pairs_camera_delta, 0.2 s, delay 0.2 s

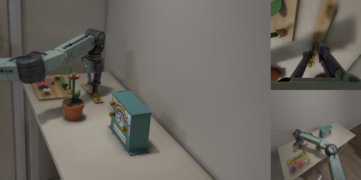R -194 -4 1805, -8 92 39, 75 -20 63, 14. Base. Camera 746, 8 -92 -39

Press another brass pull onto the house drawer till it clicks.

position x=+3 y=-21 z=-15 rotation rx=+0.0 ry=+0.0 rz=-0.1 grip=-14 | base forward=+0 left=+0 turn_left=+0.0
